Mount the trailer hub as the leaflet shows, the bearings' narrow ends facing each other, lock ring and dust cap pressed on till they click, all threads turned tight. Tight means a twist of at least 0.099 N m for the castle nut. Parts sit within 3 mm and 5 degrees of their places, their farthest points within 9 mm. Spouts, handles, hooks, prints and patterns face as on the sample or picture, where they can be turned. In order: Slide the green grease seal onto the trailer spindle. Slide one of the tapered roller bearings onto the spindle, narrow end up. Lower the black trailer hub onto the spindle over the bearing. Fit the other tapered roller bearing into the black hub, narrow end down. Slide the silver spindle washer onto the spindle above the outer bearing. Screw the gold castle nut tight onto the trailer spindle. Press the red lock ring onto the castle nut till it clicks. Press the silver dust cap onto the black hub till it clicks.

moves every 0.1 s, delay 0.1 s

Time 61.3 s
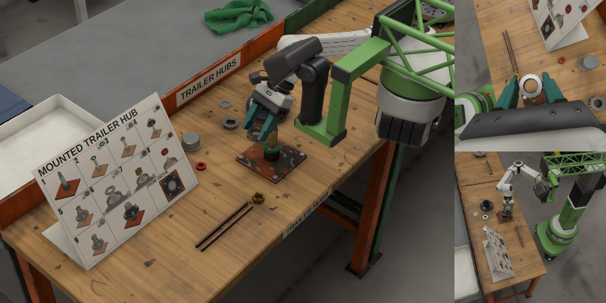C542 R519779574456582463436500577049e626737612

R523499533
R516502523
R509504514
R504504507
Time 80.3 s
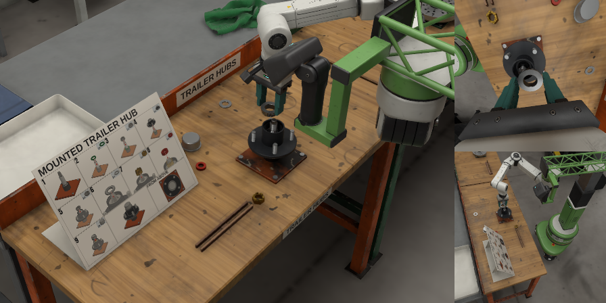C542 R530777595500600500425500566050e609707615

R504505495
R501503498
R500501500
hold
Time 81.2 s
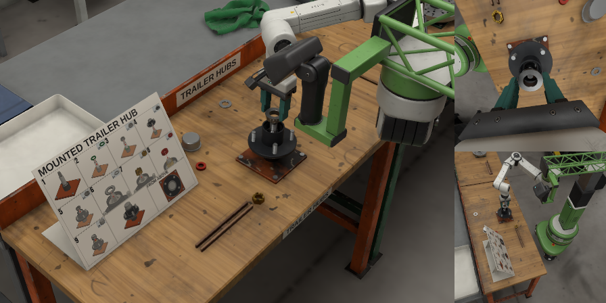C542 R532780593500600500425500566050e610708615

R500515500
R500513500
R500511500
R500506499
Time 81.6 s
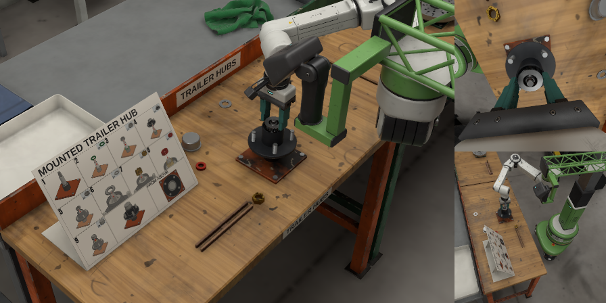C542 R532788593500600500425500566050e609712616

hold
hold
hold
R500499500500499500510
hold
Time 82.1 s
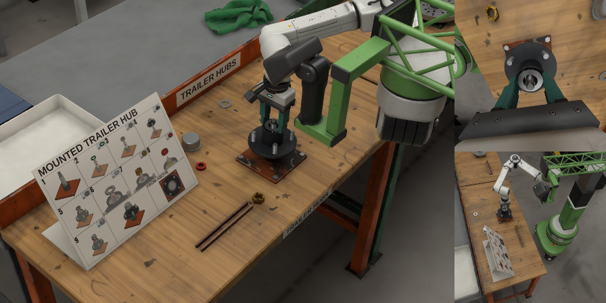C542 R532789593500600500425500566050e609713616

hold
hold
hold
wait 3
R500489501
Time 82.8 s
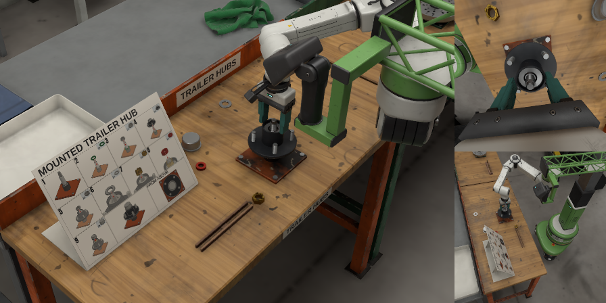C542 R532789593500600500424500565060e609713616

R499479504
R493478514500499500500
R486484526500497500500
R479495539500496500500
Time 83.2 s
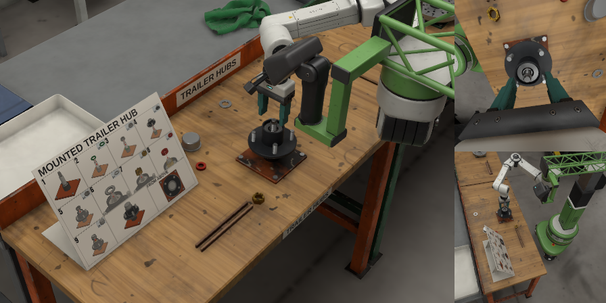C542 R531783595500600500424500565060e609710615

R474505549500496500500
R472515554500496500500
R472521554501495500500
R473525553501495501500
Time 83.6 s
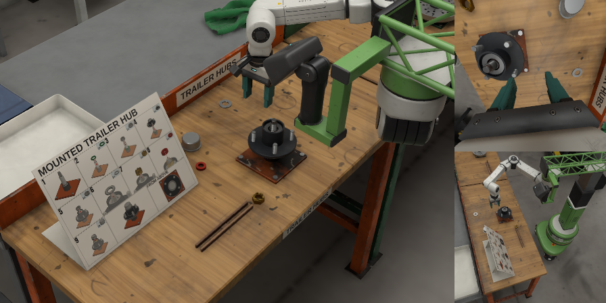C542 R520784615500600499420501560060e601713617

R473527552501495501500
R474530551501495500500
R474532549501495500500
R477534544501496500500
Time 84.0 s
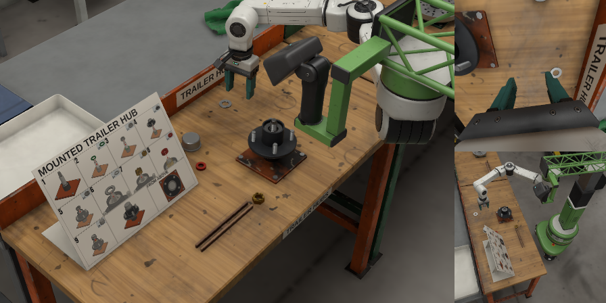C542 R508795637500600499416501554060e587723617

R480534538501497500500
R486528527501498501500
R492521515
R497513507
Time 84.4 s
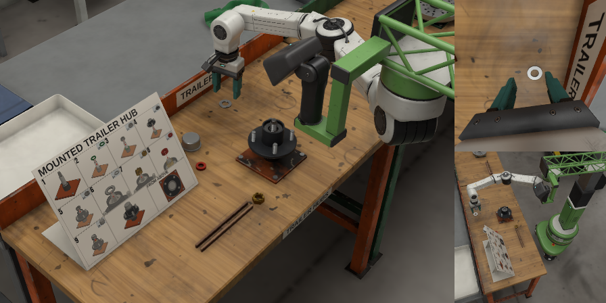C542 R499809653500600499413501550060e569734613

R498508503
R499503501501500500500
hold
hold
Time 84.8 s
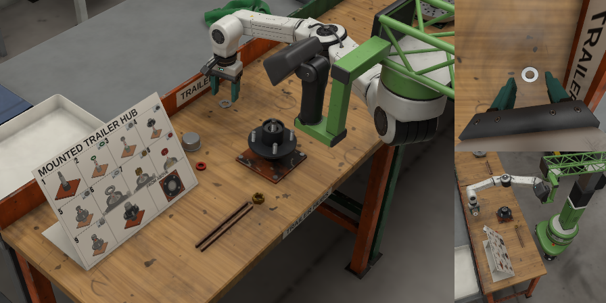C542 R498813655500600500413500549060e566737612

hold
R501507500500500500496
R501515500
R500517500
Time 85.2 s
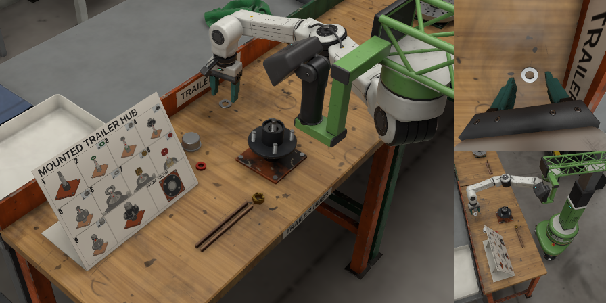C542 R498814655500600500413500549060e566737612

R500513499
R500508499
R501504500
hold
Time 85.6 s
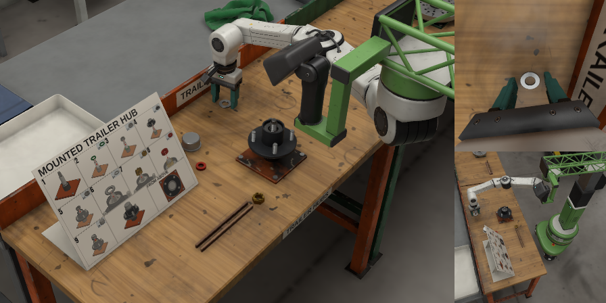C542 R498820655500600500413500549056e565741611

hold
R500500500
hold
R500500500500500500478
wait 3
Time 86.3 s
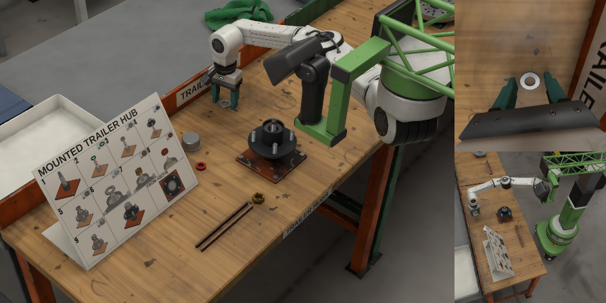C542 R498820655500600500413500549056e565741610

hold
hold
hold
hold
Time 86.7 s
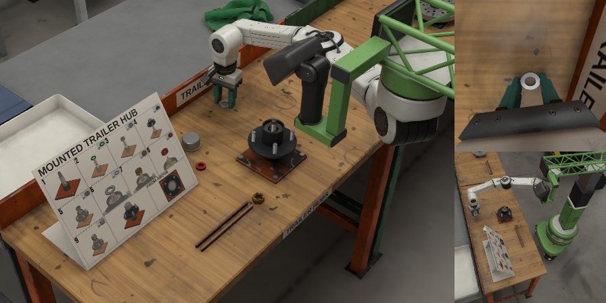C542 R498820655500600500413500549039e565741610

R500498499
R502490495500497500500
R506481490500494500500
R511471480500491500500
R517466468500489500500
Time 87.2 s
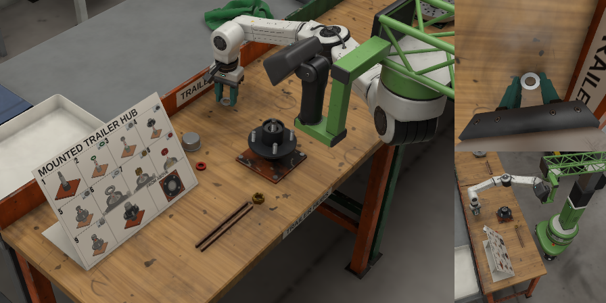C542 R500815652500600501410500544039e569738612

R521464460499487500500
R523465456499486500500
R524466454499485499500
R524467453499485499500
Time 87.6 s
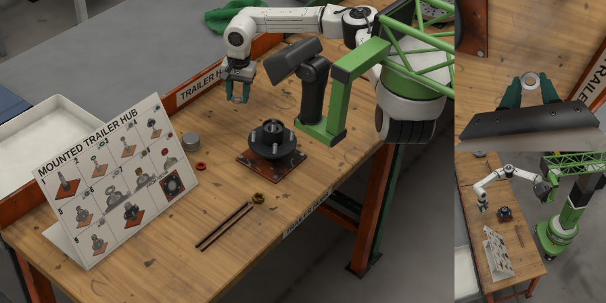C542 R509800635499600501403499525039e587727617

R524469452499486500500
R525471452499486500500
R525472451499485499500
R525475451499485499500
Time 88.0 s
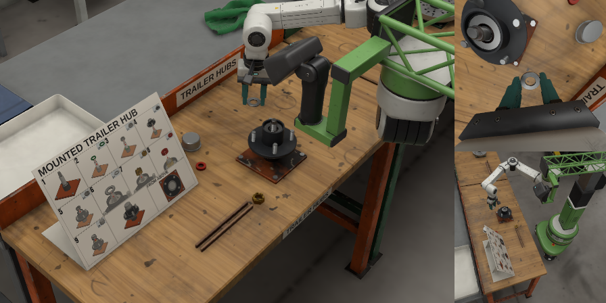C542 R520787615499600501400499504039e601716617

R524480453499487500500
R521486459499490500500
R515494470
R509500481500498499500
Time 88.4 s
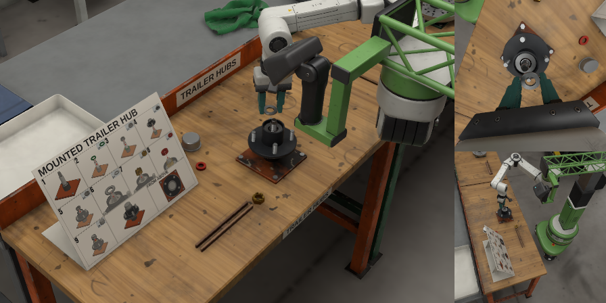C542 R530780596500600500401500487039e609709615

R504503490
R501504496
hold
hold
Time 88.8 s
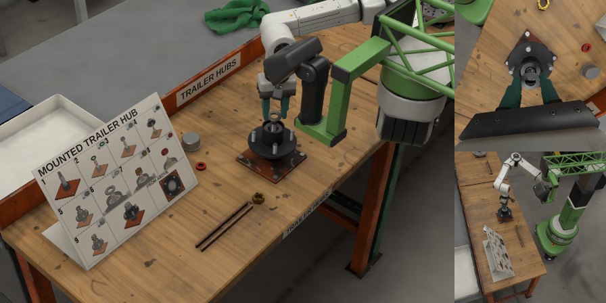C542 R532781593500600501401501486039e610709615

hold
R500505500499500501500
R500511499
R500513500
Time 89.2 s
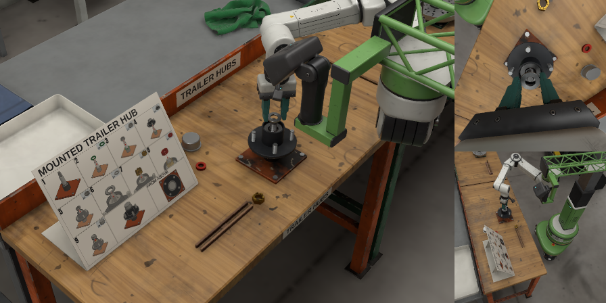C542 R532783593500600500401500486039e610710615

R500512499
R500511500
R500510500
R500506500
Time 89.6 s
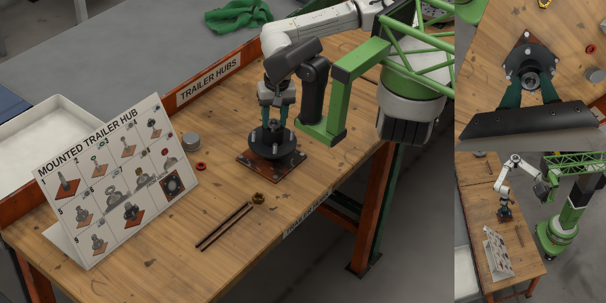C542 R532788592500600500401500486039e610713616

hold
hold
R500499500500500500510
hold
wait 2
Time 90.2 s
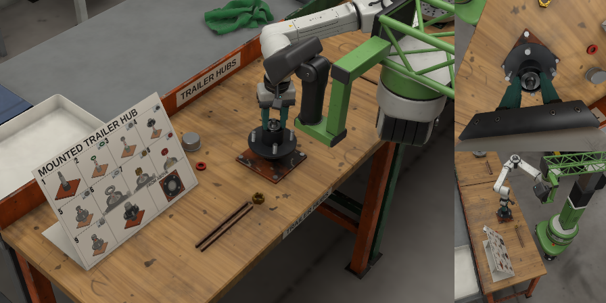C542 R532789593500600500401500486041e610714616

hold
hold
R500491499500502500500
R499483496500504500500
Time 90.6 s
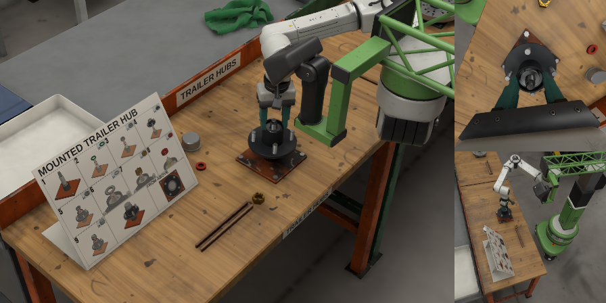C542 R532789592500600500401500486049e610714616

R496486484500510500500
R493496471500516500500
R489510459500523500500e470507504
R487521451500528500500
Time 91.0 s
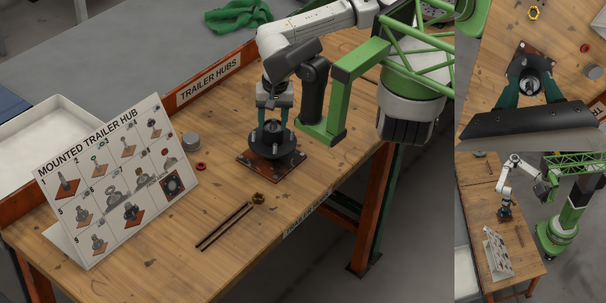C542 R530785584499600500400499505049e606711616

R486530448500530500500
R486533450500531500500
R488536455499530500500
R490536463499527500500
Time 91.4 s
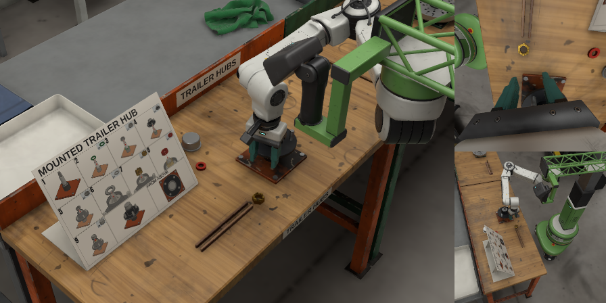C542 R524798562500600500412500548049e586718617

R493530475500519500500
R496521485500510500500
R499513493
R500507498
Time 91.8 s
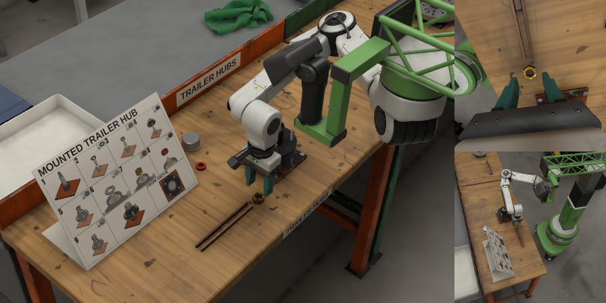C542 R521810552500600500426500567049e572729614

R500503500
hold
hold
hold
R500507500
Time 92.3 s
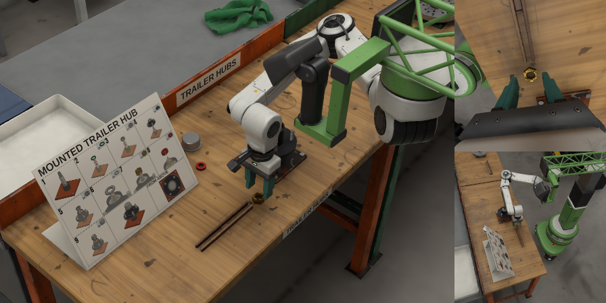C542 R521812552500600500426500567049e572731614

R499515500
R499516500
R500512500
R500508500
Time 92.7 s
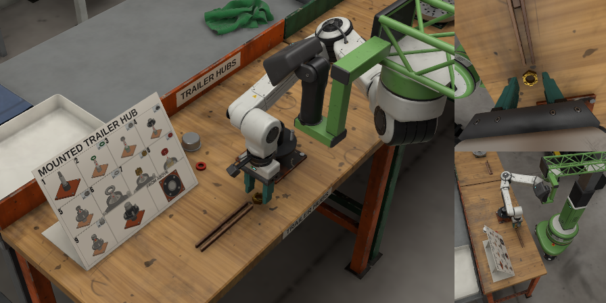C542 R521817552500600500426500567049e571734613

R500505500
hold
hold
hold
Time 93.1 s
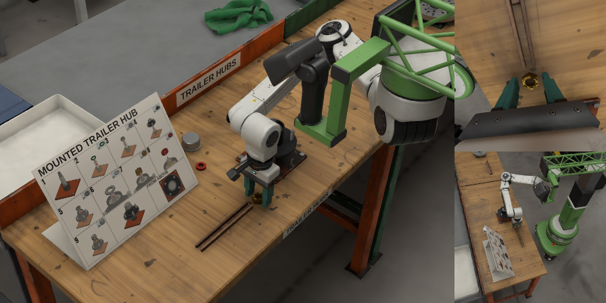C542 R521819552500600500426500567049e571735613

R500499500500499500471
hold
hold
hold
hold
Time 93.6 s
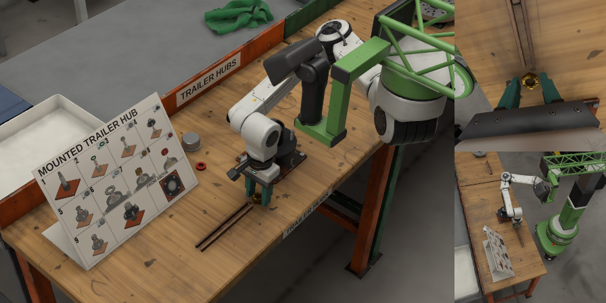C542 R521819552500600500425500566038e571735613

hold
hold
hold
R500494500
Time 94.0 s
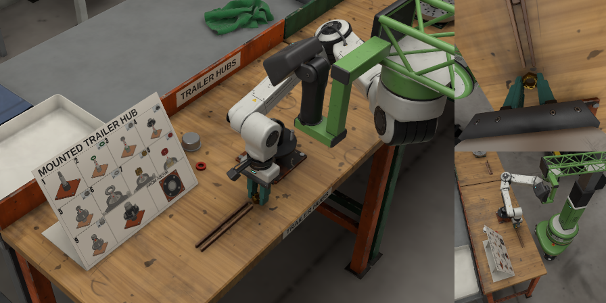C542 R521819552500600500425500566029e571735613

R500483500
R501476501500495500500
R502475503500485500500
R502477507500476500500
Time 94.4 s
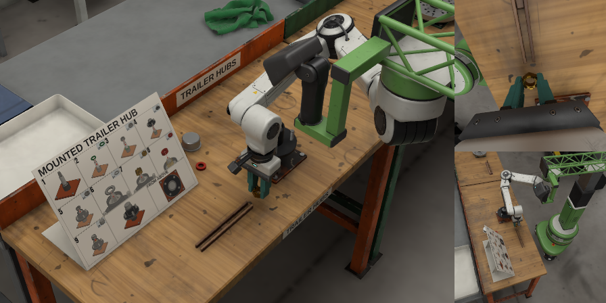C542 R521812553500600500421500562029e571731614

R503478511500472500500
R504479514500471500500
R504480515500471500500e518484503
R504481516500470500500
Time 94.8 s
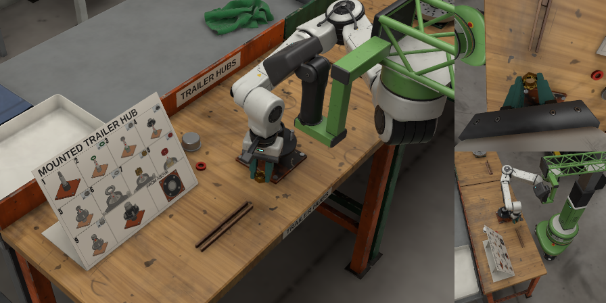C542 R523802558500600500403500524029e576721615

R505481517500470500500
R505482517500470500500
R505483518500470500500
R505483518501471500500
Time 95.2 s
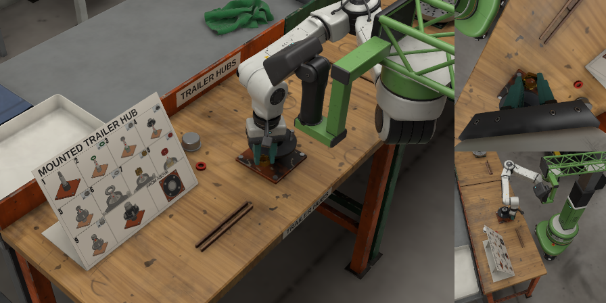C542 R525794565500600500402500480029e585714616

R506483519501471500500
R505484519500470500500
R506484519500470500500
R506485520500470500500
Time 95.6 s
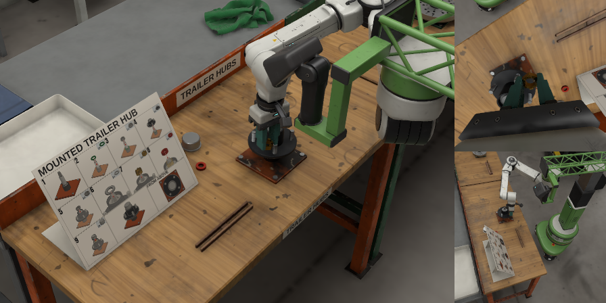C542 R527787573499600500420499440029e594710616

R506485520500470499500
R505486520501470500500
R506487521501470500500
R506489521500472500500
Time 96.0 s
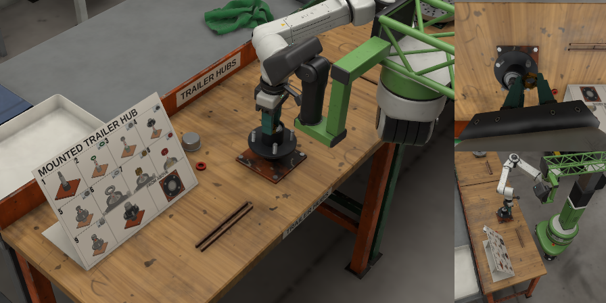C542 R529781582500600500454500411029e602707616

R505491520500474500500
R505495517500480500500
R505501515500489500500
R503504511501495500500
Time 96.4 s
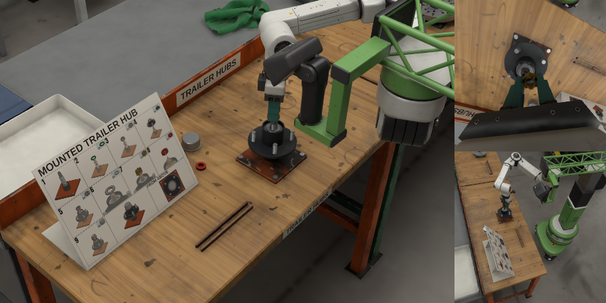C542 R531778590500600500486499401029e609708615

R501505506
R500504501
hold
hold
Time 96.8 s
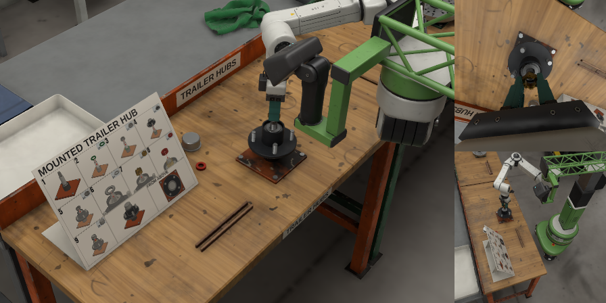C542 R532780593500600500489500401029e611709615

hold
R500504500
R500510500
R500512500
R500510500
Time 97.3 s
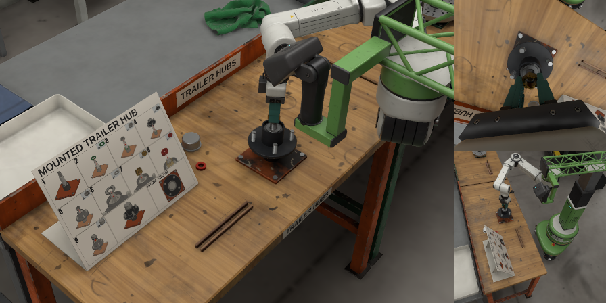C542 R532782593500600500489500401029e610710615

R500509500
R500509500500504500500
R500506500499523500500
R500501500499544500500
